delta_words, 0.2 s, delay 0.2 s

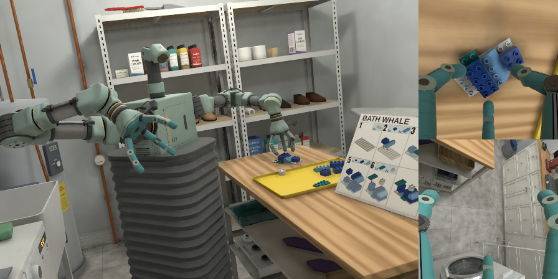R -156 195 964, 69 62 -37, -19 -34 -92, 142, tips 0 -82 147, 71 41 147, -71 41 147. L 311 441 1749, 13 98 -12, 74 -18 -65, 71, tips 0 44 147, 38 -22 147, -38 -21 147. Base. Camera 501, -3 19 98, 99 13 0

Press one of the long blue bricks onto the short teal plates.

R right 0 tipaway 0 L left 1 near 1 close 1t500500500i501500500m500500500 B500500500
